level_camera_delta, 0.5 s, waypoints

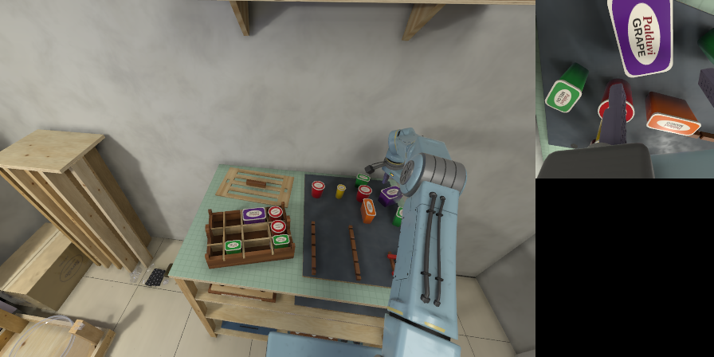R 470 626 660, 8 100 3, 37 0 -93, 64. Camera 739, 0 68 73, 100 0 0

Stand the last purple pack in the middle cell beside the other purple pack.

R526533514500500499500
